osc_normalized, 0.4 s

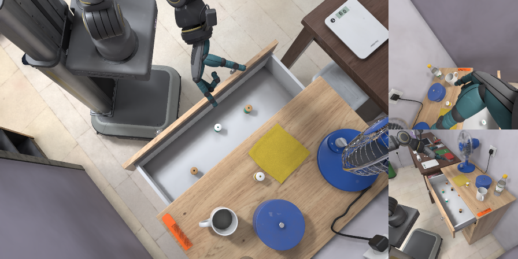R 417 -239 552, 85 -36 -38, -52 -72 -47, 61, tips 13 -11 103, 13 89 104, 5 37 62. Camera 359 -459 1201, -1 18 -98, 100 8 1

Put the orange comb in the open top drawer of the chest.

[-0.190, -0.942, -0.476, 0.025, 0.225, -0.127, -0.51, 0.000, 0.000, 0.000, 0.000, 0.000, 0.000, 0.000, 0.000, 0.000]
